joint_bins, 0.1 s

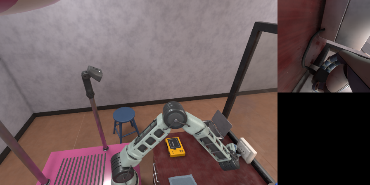R joints -9 36 -26 105 -69 -60 -25, 1012 -61 55, 89 2 -46, -2 100 0, 29, tips 15 17 104, 18 60 105, 3 58 106, -9 36 47, -18 36 43. Camera 353 -554 911, 6 84 -54, 99 -11 -5

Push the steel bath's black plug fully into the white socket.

128 128 128 128 128 128 128 45 128 128 128 128 128 128 128 128 128 128 128 128 128 128 128
